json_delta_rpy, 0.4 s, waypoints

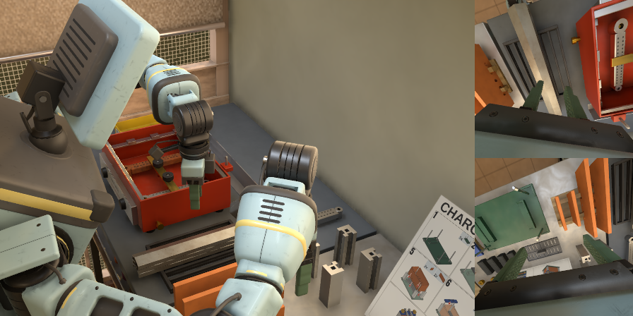R 477 -318 242, 0 0 -100, 0 100 0, 110. L 434 59 147, 0 0 -100, 41 91 0, 41. Base. Camera 107 -1007 943, 32 79 -53, 93 -37 0

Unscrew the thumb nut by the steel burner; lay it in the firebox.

{"right": {"position": {"x": 0.0, "y": -0.2, "z": -0.1}}, "left": {"position": {"x": -1.2, "y": 50.1, "z": 0.6}, "rotation": {"roll": 0.3, "pitch": 0.3, "yaw": -41.2}}, "base": {"forward": -0.1, "left": 0.0, "turn_left": 0.0}}
